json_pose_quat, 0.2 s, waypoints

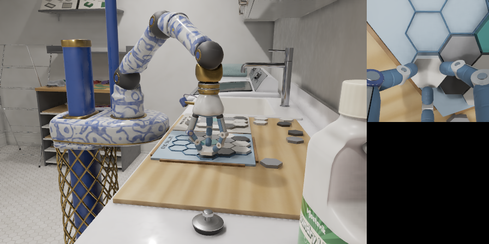R 452 -428 55, 0 -1 -100, 86 50 0, 36, tips 0 -25 146, 24 13 146, -23 13 146. Base. Camera 529 -1258 328, -17 96 -24, 98 18 0
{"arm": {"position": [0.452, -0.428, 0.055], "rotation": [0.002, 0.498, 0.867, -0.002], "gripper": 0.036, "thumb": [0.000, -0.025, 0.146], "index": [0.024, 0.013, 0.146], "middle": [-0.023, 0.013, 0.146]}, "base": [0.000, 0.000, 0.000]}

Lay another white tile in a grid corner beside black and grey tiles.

{"arm": {"position": [0.452, -0.428, 0.047], "gripper": 0.022, "thumb": [0.000, -0.006, 0.137], "index": [-0.002, -0.001, 0.133], "middle": [0.002, -0.001, 0.132]}}
